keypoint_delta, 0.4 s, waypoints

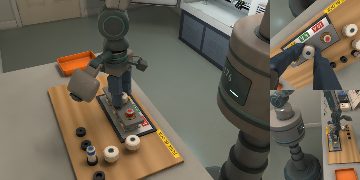R -48 489 599, 1 100 -1, -44 0 -90, 37. Camera 566, 0 60 80, 100 0 0

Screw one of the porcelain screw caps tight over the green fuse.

R490500511518500462479501544
